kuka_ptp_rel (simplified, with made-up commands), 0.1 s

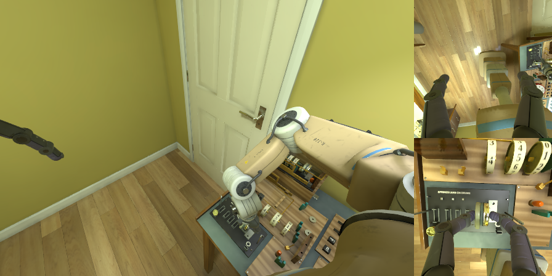R joints 73 30 -126 109 -67 -34 -19, 257 -321 68, 5 -26 -97, -98 -19 0, 21, tips 0 -19 145, 0 18 146. L joints 148 3 -133 81 -65 63 -111, 400 160 530, 0 0 -100, 0 -100 0, 126, tips 0 75 146, 0 -74 147. Torso joints 670. Base. Head -30 40. Camera 90 -43 741, 66 -38 -65, -50 -87 0

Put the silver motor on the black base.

R: PTP_REL {A1 -0.17, A2 -0.05, A3 -0.03, A4 -0.32, A5 0.23, A6 -0.03, A7 -0.27}
R: GRIP(6.2)
